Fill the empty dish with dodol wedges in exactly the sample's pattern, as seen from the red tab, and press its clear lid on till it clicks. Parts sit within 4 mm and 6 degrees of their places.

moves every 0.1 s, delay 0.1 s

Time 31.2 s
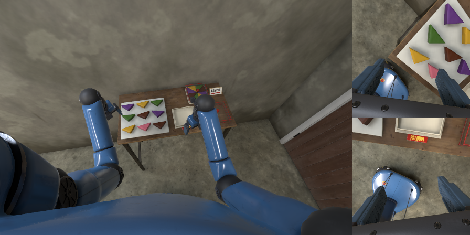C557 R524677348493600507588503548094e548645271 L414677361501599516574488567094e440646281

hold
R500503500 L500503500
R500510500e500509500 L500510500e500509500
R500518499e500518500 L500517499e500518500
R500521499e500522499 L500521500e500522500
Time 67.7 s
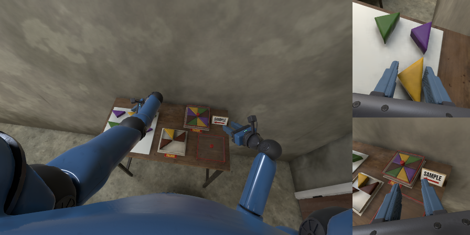C557 R564665345465558574590500543038e552650231 L430703386427568500499500600044e461624318

L500500500500500500497
hold
hold
L500492500
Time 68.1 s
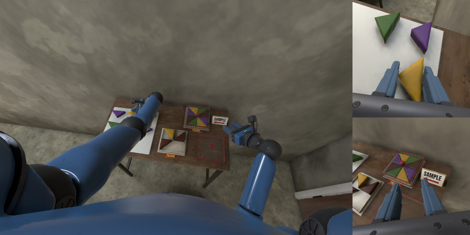C557 R564665345465558574590500543038e552650232 L430704386427568500499500600043e461624318

L500483500
L503477497500501500500
L509475492500504500500
L522483481500509501500
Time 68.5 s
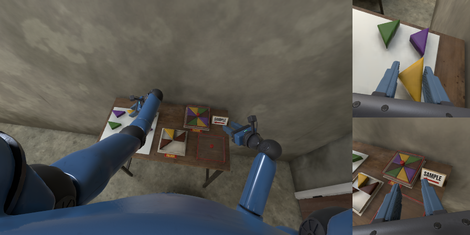C557 R564665345465558574590500543038e552650231 L432696385427569501501500600043e460630312

L533492471500514501500
L539498467500517501500
L539500467500517500500
L539500467500517500500
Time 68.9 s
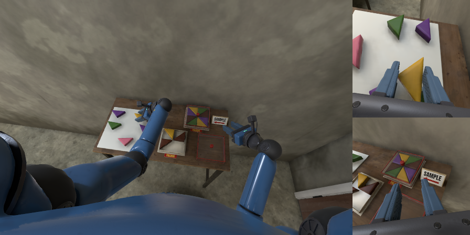C557 R564665345465558574590500543038e552650231 L446693374429568517522499597043e461642291

L539501467500517501500
L539502468499517501500
L540502468499516500500
L541502467500517500500
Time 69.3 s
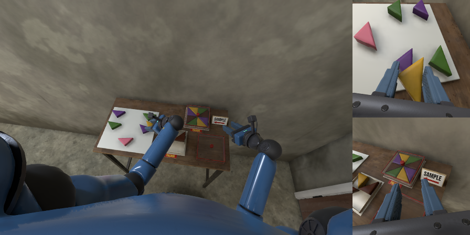C557 R564665345465558574590500543038e552650231 L464693359435568534547500588043e460648273

L540502467500517500500
L540503467500517500500
L539504468500517500500
L535504473500515500500
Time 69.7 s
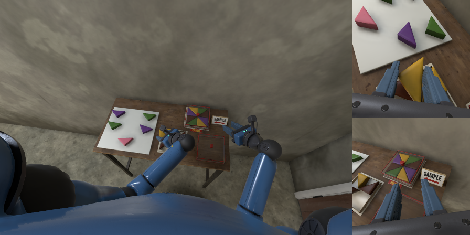C557 R564665345465558574590500543038e552650232 L481694344446568550568500573043e456650261

L529504478500512500500
L520504484499508500500
L512504491499505499500
L506503496
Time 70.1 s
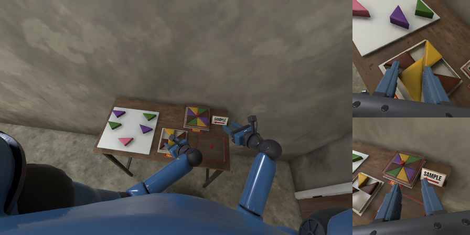C557 R564665345465558574590500543038e552650231 L492695336455568557579501562043e453651257

L502501499500501500500
hold
hold
L506502498
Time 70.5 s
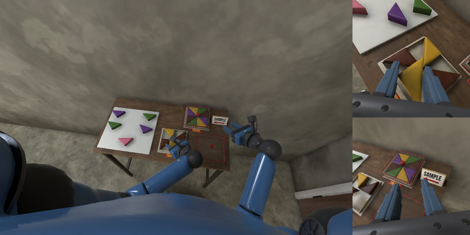C557 R564665345465558574590500543038e552650231 L493696335456568558580500560043e453651257

L511505496
L510504496
L506503498501500499500
L502506499
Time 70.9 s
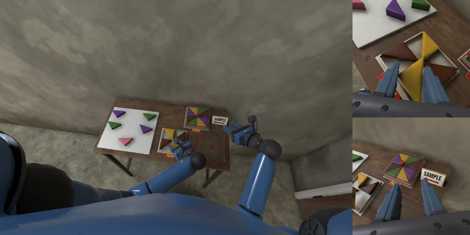C557 R564665345465558574590500543038e552650231 L497697334456568558580500560043e455651258

L500511499500500500500
L500514500
L500513500
L500509499
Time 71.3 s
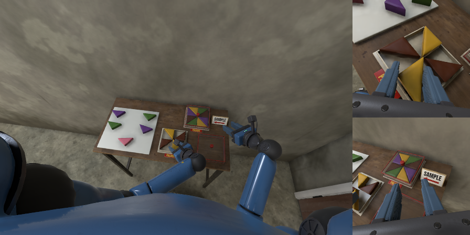C557 R564665345465558574590500543038e552650231 L497703334456568559580500560043e456651258

L499504498500500500513
L499501499
hold
L500500500
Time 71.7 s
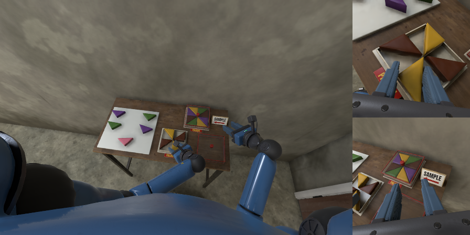C557 R564665345465558574590500543038e552650231 L497704333456568559580500560043e455651258

hold
hold
hold
hold
L500493500
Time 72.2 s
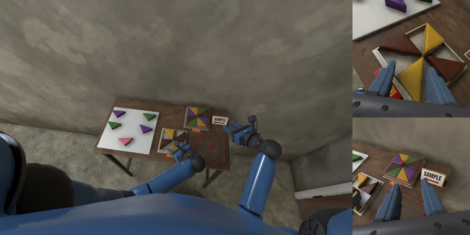C557 R564665345465558574590500543038e552650231 L497704333456568559580500560056e455651258

L498486501
L491483505500497500500
L482484510501493501500
L472487517502490502500
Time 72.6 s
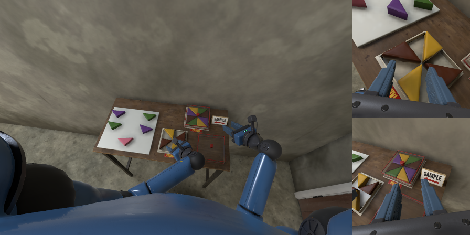C557 R564665345465558574590500543038e552650232 L494699335454568557578500563056e455651258

L464490522502487502500
L461492524502486502500
L461494524502486503500
L461496524502486503500
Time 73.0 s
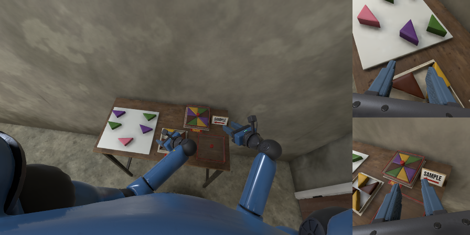C557 R564665345465558574590500543038e552650231 L479695344442565549564500577056e455651260

L461497523502485503500
L462498523502485503500
L463499523502486503500
L467502521501489503500
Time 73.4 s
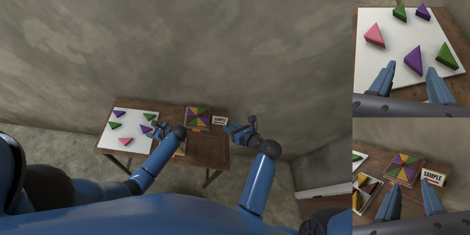C557 R564665345465558574590500543038e552650231 L461694355430561536545500589056e458650266

L474504516501491502500
L483504510501494501500
L491504506501496501500
L496503503
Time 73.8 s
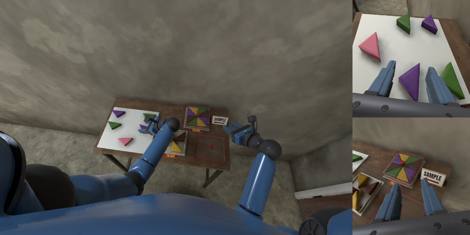C557 R564665345465558574590500543038e552650231 L451696361424559528534500594056e460648274

hold
hold
L501506499
L501512499
